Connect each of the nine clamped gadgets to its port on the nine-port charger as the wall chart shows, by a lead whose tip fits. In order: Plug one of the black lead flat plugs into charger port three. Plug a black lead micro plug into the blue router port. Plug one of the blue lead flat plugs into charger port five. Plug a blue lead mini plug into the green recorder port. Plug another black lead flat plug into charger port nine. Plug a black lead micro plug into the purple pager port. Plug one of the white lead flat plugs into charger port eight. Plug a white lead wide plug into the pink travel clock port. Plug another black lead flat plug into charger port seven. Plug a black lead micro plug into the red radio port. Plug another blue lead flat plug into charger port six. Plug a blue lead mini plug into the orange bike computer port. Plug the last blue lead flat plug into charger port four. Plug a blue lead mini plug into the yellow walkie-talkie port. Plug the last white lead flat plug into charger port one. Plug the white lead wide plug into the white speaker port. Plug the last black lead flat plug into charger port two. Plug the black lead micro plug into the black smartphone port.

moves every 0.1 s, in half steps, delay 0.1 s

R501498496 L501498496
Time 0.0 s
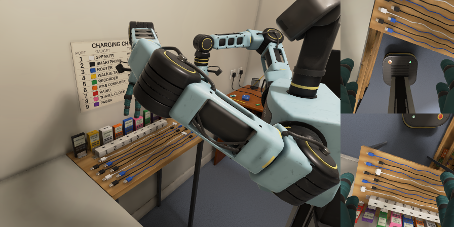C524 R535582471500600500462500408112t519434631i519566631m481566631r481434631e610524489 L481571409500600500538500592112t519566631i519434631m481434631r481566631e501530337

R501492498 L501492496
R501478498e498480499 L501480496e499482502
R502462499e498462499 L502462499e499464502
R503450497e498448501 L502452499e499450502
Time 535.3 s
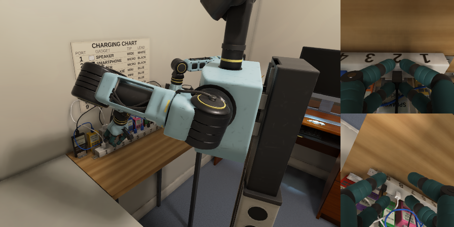C524 R509613506491600501489500401027t519478631i519522631m481519631r481482631e588553523 L443635454470591528433501426004t519511631i519490631m481490630r481510631e457544373

L499498496
L499496496r500500501
hold
hold
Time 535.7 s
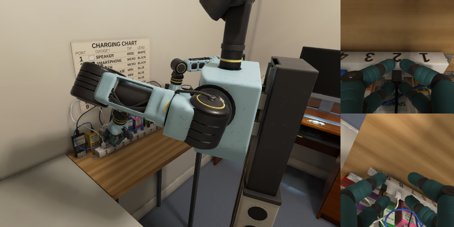C524 R509613506491600501489500401027t519478631i519522631m481519631r481482631e588553523 L443634453470591528433501426004t519511631i519490631m481489631r481510631e457544373

hold
Lt500512500i500490500m500492499r500508499
Lm500493498r500507498
Li500490500r500507498
Li500494500m500490499r500509500
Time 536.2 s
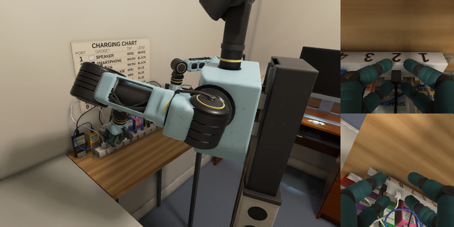C524 R509613506491600501489500401027t519478631i519522631m481519631r481482631e588553523 L443634453470592527433501426018t519519631i519484631m481485631r481514631e457544373

Li500496500m500494501r500507501
hold
Lm500499501r500502501
hold
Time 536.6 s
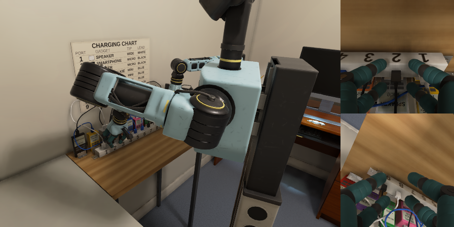C524 R509613506491600501489500401027t519478631i519522631m481519631r481482631e588553523 L443634453471592527433501426029t519522631i519477631m481477631r481523631e457544373

hold
R521492529502502507500t500489500i500511500m500514500r500485500 L506466493t500502500i500498500m500499500r500501500e502476494
R540484562504506516500t500479500i500521500m500525500r500475500 L512432489e503452482
R562478582504508522500m500523500 L520396483i500499500e505432468
R576476582505508524500 L533384474r500501500e507430460
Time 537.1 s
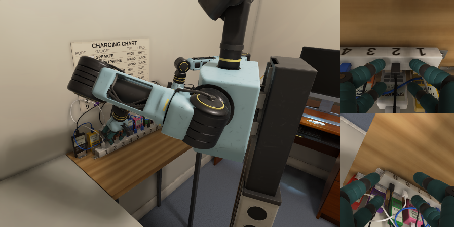C524 R512612513485599502487500401053t519465631i519533632m481533631r481467631e594552520 L444628452471592527433501426032t519524631i519476631m481476631r481523631e457540371

R583476574505508524500 L550392458e509430448
R587478567505510524500 L566414444e511436447
R593478558505510524500 L585442431e513444448
R596480551504510522500 L594462425e513454454
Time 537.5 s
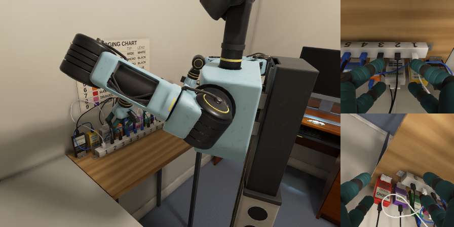C524 R526608526471596505482500402069t519458631i519542631m481543631r481457631e614552504 L453610445470591528433501426032t519524631i519476631m481476631r481524631e459528363

R588482536503508518500 L589480430e512466464
R571488521502506513500 L575490443
R545492509 L546498463
R520496502501502502500
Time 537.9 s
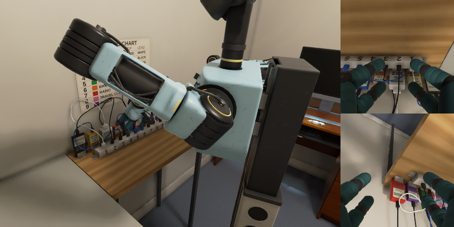C524 R541605532461592509477499403069t519457631i519542631m481543631r481457631e625554486 L467607434470591528433501426032t519524631i519476631m481476631r481524631e461521355

hold
hold
hold
Lt500506500i500494500m500494500r500506500
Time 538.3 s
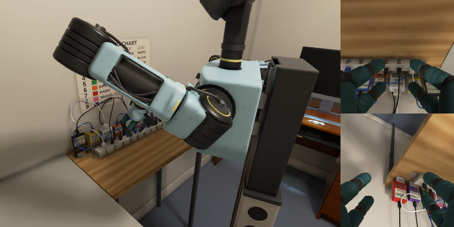C524 R542605532460591509477500403069t519457631i519542631m481543631r481457631e626555483 L468607433470592527433501426032t519524631i519476631m481476631r481524631e461520355

Lt500518500i500482500m500482500r500518500
Lt500523500i500477500m500477500r500523500
Li500481500m500481500r500519500
hold
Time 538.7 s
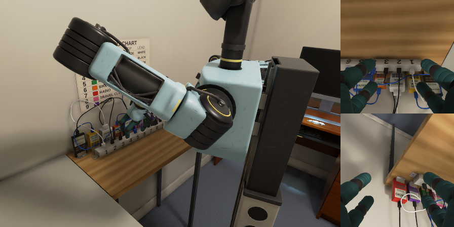C524 R542605532460591509477500403069t519457631i519542631m481543631r481457631e626555483 L469607433471592527433501426067t519543631i519460631m481460631r481540632e461520355

hold
hold
hold
hold
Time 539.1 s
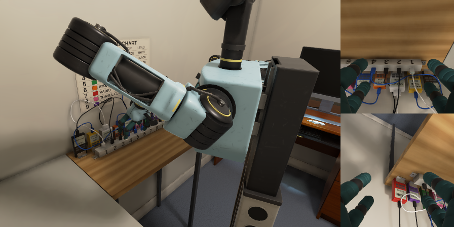C524 R542605532460591509477500403069t519457631i519542631m481543631r481457631e626555483 L468607433471592527433501426079t519548631i519453631m481453631r481547631e461520355

hold
hold
hold
hold
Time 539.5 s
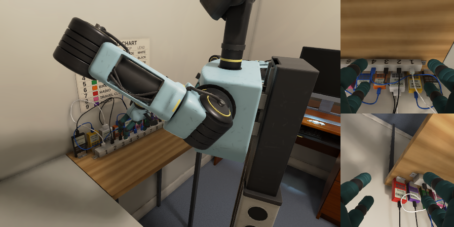C524 R542605532460591509477500403069t519457631i519542631m481543631r481457631e626555483 L468607433471592527433501426079t519548631i519452631m481453631r481547631e461520355

done
